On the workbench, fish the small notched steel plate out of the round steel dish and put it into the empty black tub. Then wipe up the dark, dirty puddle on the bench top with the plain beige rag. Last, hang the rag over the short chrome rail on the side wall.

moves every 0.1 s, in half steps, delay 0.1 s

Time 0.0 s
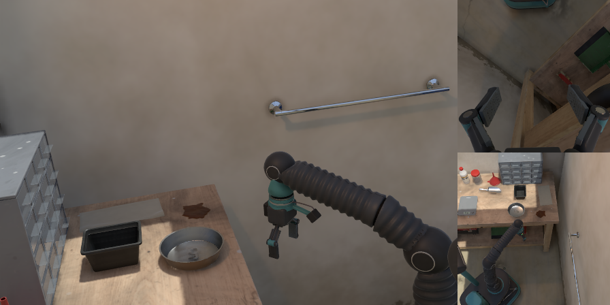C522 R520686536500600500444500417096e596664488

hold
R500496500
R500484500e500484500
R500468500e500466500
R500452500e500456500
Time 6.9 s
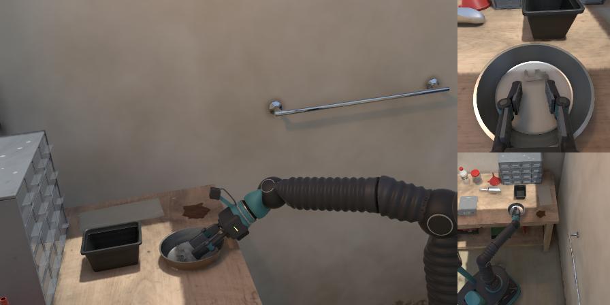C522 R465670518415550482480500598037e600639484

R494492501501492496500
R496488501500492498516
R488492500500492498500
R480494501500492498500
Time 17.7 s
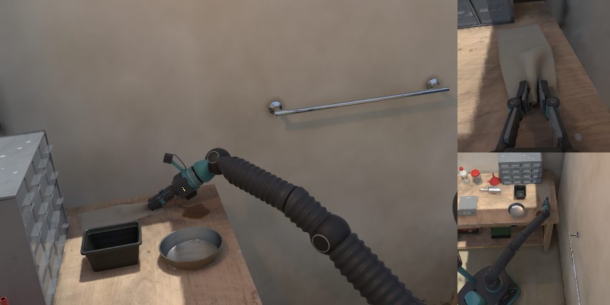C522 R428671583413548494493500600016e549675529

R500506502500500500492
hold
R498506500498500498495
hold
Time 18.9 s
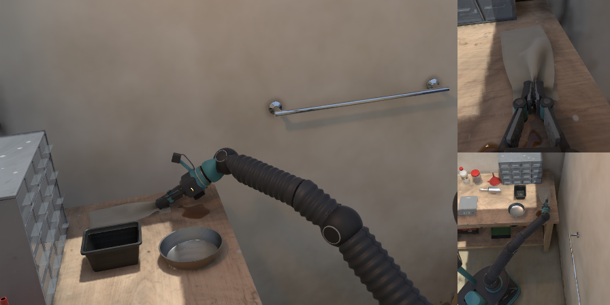C522 R438671582412547493493500600003e560664524

R566504482
R554502468
R542502450
R534502439
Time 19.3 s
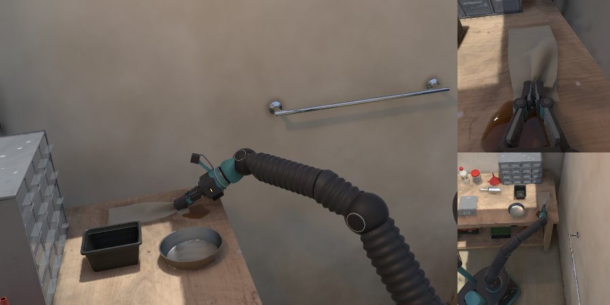C522 R450671576412548494493500600003e572653515

R529502434500500498500
R525502445
R518502491
R508502538
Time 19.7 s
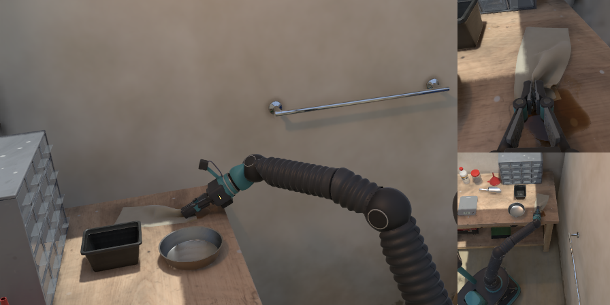C522 R456671568413548494493500600003e579648507

R502504567
R501504569
R505504543
R513504508
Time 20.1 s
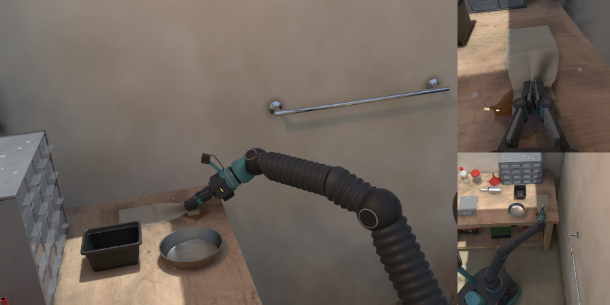C522 R457671578412548493492500600003e575651514

R518504473
R525502445
R527502431
R527502433
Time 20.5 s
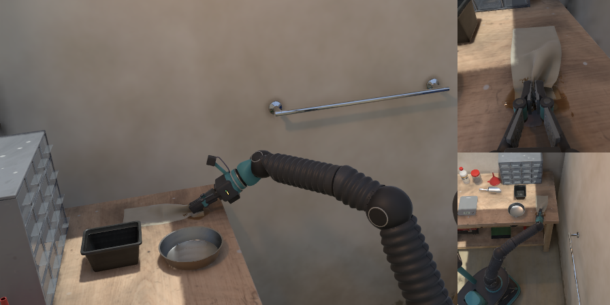C522 R462671567412548494493500600003e582646506

R521502457
R512502486
R504502527
R499504559
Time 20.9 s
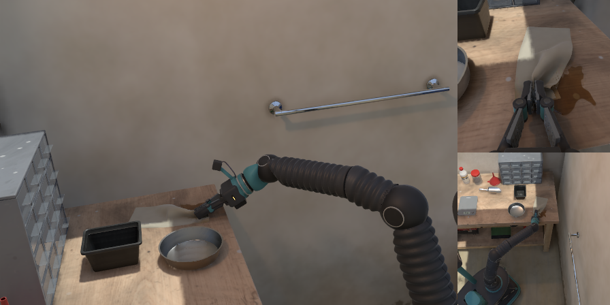C522 R464671565413548494493500600003e585645503

R496504574
R496502578
R496504576
R498504562
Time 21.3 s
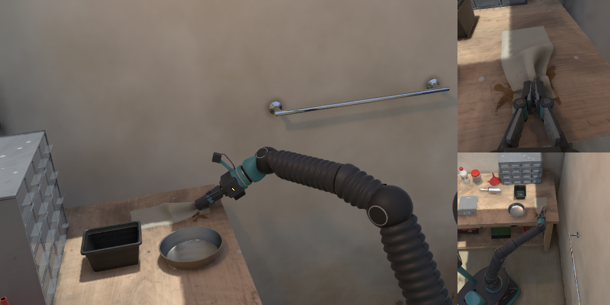C522 R464671582413548493492500600003e579650513

R507504517
R517504468
R524502439
R523502431
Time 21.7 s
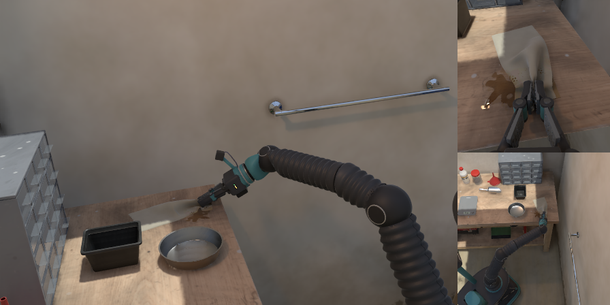C522 R467671577412548494493500600003e583647509

R523502431
R523502433
R520502450
R516502478
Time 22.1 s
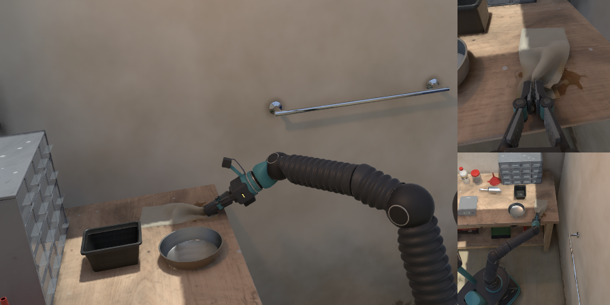C522 R472671564412548494493500600003e590643499

R507502519
R500502555
R496504574
R494504576
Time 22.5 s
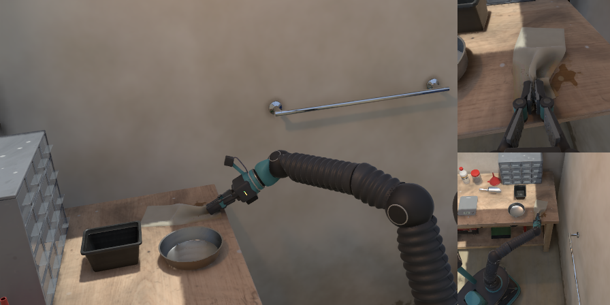C522 R472671574413548493492500600003e587645505

R496504576
R497502568
R512502528
R527502482
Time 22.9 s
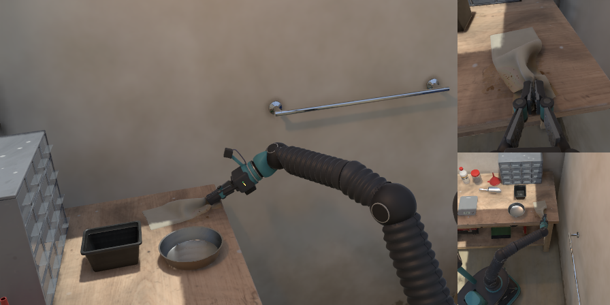C522 R473671584413548493492500600003e584648513

R538500451
R540500441
R542498442
R543496448
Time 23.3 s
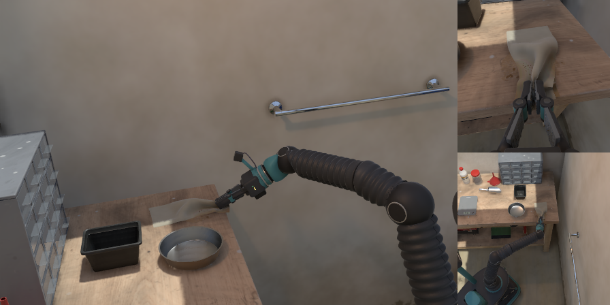C522 R481671573412548494493500600003e593643501

R549496473500504498500
R557494501500512498500
R560492517498514498500
R561492524498516498500
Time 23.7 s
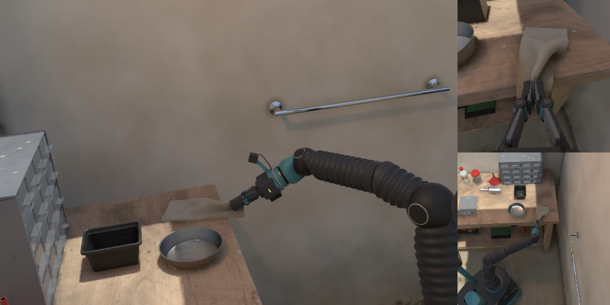C522 R494669572413549501501501600003e600640493

R565492526500516498500
R567490527500516498500
R567488527501518504500
R567486525502522510500
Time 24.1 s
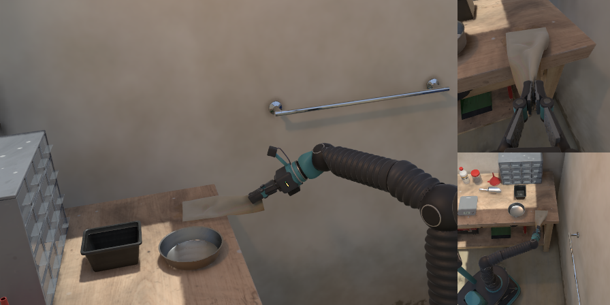C522 R507667577413548510512500599003e606639487

R569484523504524513500
R571484523504522515500
R573484526504522515500
R567484523504522515500
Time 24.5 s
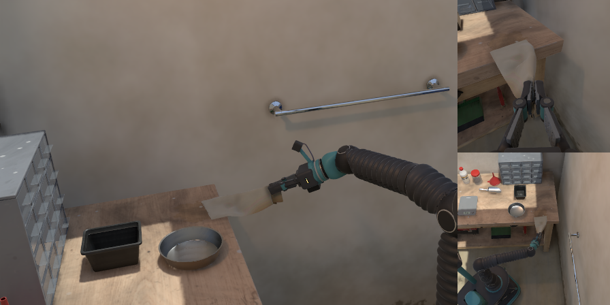C522 R524664583411536528530500595003e611638478

R541490512503514509500
R514498504
hold
hold
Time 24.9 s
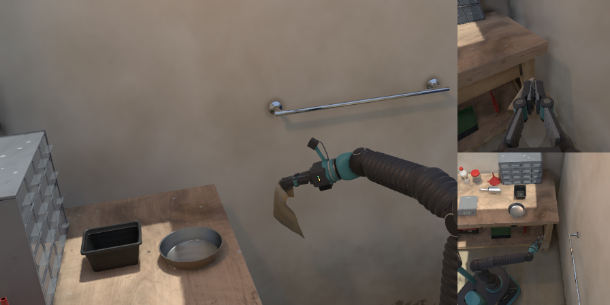C522 R528663584411534532534500594003e612638475

hold
hold
hold
hold
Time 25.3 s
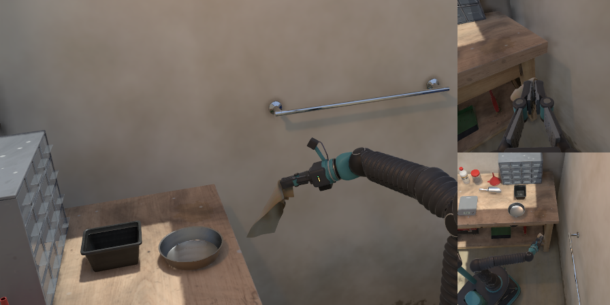C522 R527663584411534532534500594003e612638475

hold
hold
hold
hold
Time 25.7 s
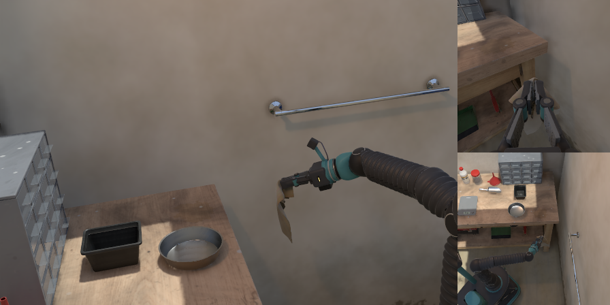C522 R527663584411534531534500594003e612638475

hold
hold
hold
hold
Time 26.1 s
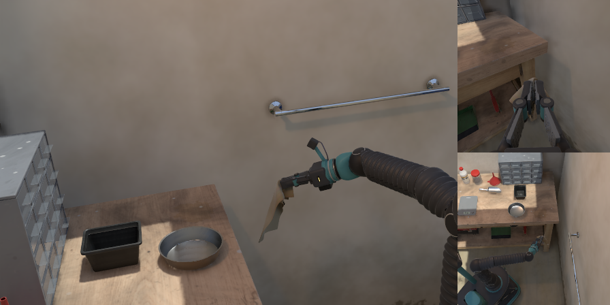C522 R527663584411534531534500594003e612638475

hold
hold
hold
hold
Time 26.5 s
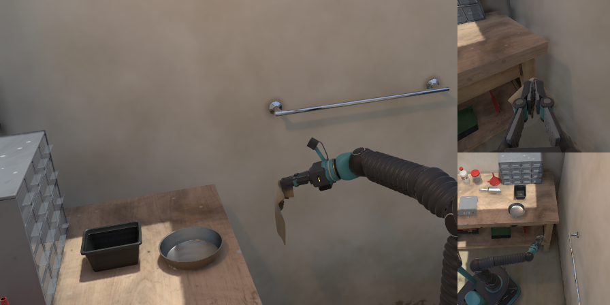C522 R527663584411534531534500594003e612638475

hold
hold
hold
hold
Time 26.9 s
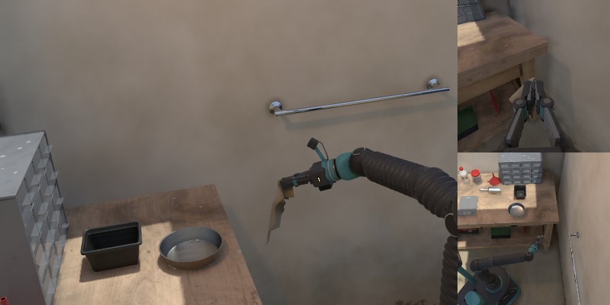C522 R527663584411534531534500594003e612638475

hold
hold
R535454510504514503500
R570408519507526507500
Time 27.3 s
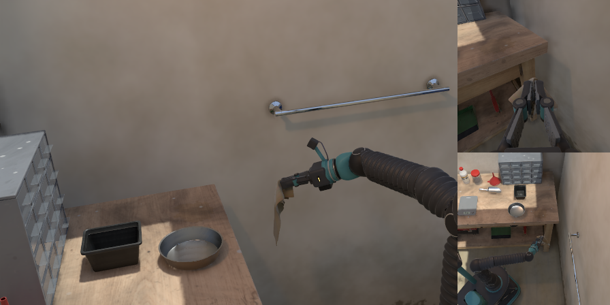C522 R532656585413532537539499592003e613639473

R586386522509532507500
R583392525507534507500
R583388523509534507500
R585388523509532507500
